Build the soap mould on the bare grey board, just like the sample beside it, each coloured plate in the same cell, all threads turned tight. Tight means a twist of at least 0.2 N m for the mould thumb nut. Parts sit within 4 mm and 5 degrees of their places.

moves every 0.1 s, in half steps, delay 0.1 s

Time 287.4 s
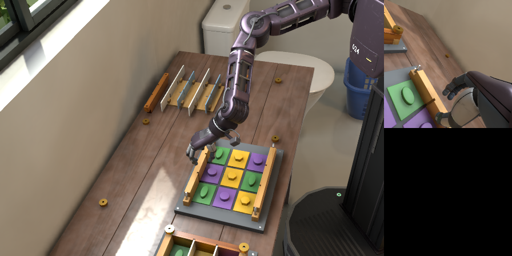C542 R492740481498600501400498491031t513517604i520561605m506561605r491534555l482533550e533668542

B500463541
B500474530
B499485517
hold
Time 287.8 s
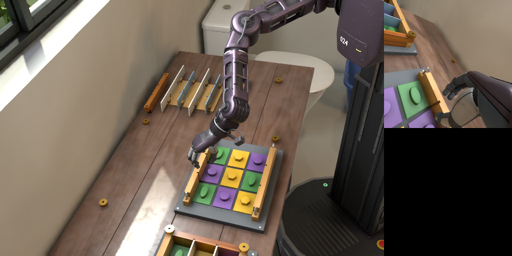C542 R493740479498600501402499482031t513517604i520561605m506561605r491534555l482533550e529668543

hold
hold
hold
hold
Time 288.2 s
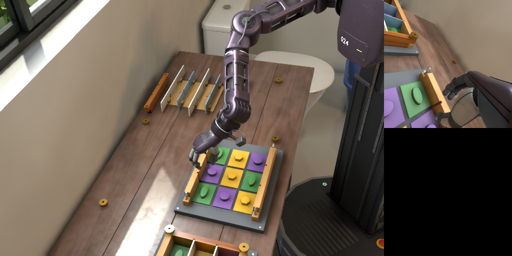C542 R493740479498600501402498482031t513517604i520561605m506561605r491534555l482533550e529668543

hold
R502500499
hold
hold
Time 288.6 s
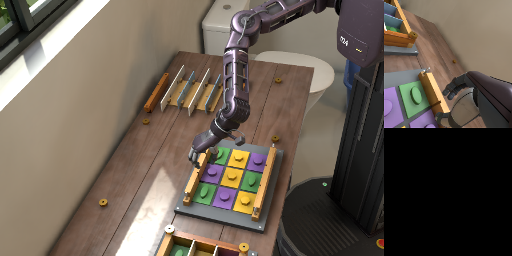C542 R493740479498600501402498482031t513517604i520561605m506561605r491534555l482533550e529668543

hold
hold
Re498510510
Re498526516
Re501538521
